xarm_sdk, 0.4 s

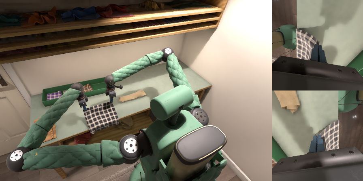R 596 179 111, -9 6 -99, -100 1 9, 2. L 598 402 111, -9 -6 -99, 100 -2 -9, 2. Base. Camera -263 420 1045, 64 -36 -68, -45 -89 4
right.set_servo_cartesian([596.2, 178.9, 110.7, 174.6, 3.6, -90.6])
right.set_gripper_position(16)
left.set_servo_cartesian([598.1, 401.8, 111.4, -174.7, 3.6, 89.2])
left.set_gripper_position(17)
base.move(0.0, 0.0, 0.0)

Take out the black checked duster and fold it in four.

right.set_servo_cartesian([614.5, 178.5, 97.9, 174.3, 3.4, -90.7])
right.set_gripper_position(0)
left.set_servo_cartesian([616.2, 402.0, 99.1, -174.2, 3.3, 89.3])
left.set_gripper_position(0)
